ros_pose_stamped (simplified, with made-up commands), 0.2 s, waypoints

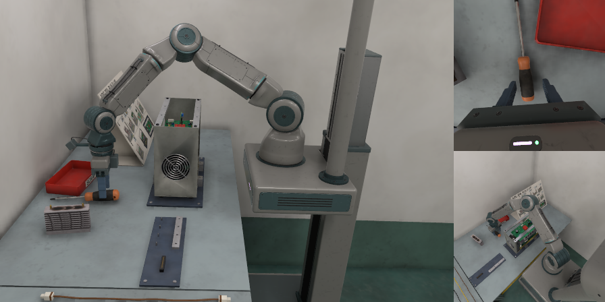R 616 113 35, 0 0 -100, 8 -100 0, 55. Base. Camera 320 1250 639, -6 -92 -38, -100 4 6
pose: {position: {x: 0.6160, y: 0.1134, z: 0.0355}, orientation: {x: 0.999, y: 0.040, z: -0.001, w: 0.001}}
gripper: {position: 0.0552}
base: {forward: 0.0000, left: 0.0000, turn_left: 0.000}

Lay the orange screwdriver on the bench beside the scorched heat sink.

pose: {position: {x: 0.6173, y: 0.1143, z: 0.0228}, orientation: {x: 0.999, y: 0.040, z: 0.000, w: 0.002}}
gripper: {position: 0.0492}
base: {forward: 0.0001, left: 0.0000, turn_left: 0.000}
